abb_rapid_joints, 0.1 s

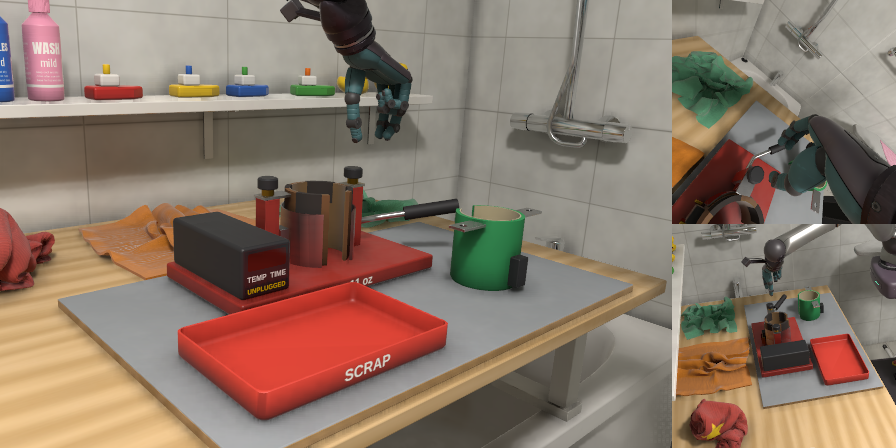R joints -35 51 -11 54 -26 90 113, 619 194 211, 0 0 -100, 12 -99 0, 41, tips 15 19 125, 24 75 125, 7 75 125, -10 40 66, -21 39 59. Torso joints 684. Camera -112 792 324, 78 -57 -26, -59 -81 4
MoveAbsJ [-35.0,50.6,-11.2,53.7,-26.0,89.9,113.0], vmax, fine, tool0;
g_MoveTo 41.1;
Set_thumb [15.0,18.7,124.7];
Set_index [23.5,74.8,125.1];
Set_middle [6.7,74.8,124.8];
Set_ring [-10.1,39.7,65.9];
Set_little [-21.1,38.8,59.3];
Set_torso [684.4];

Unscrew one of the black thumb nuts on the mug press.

MoveAbsJ [-33.2,64.3,-12.1,30.6,-18.5,109.0,126.0], vmax, fine, tool0;
g_MoveTo 41.9;
Set_thumb [15.1,18.3,125.0];
Set_index [23.5,75.4,125.0];
Set_middle [6.9,75.3,124.9];
Set_ring [-10.2,40.0,66.2];
Set_little [-20.8,38.8,59.3];
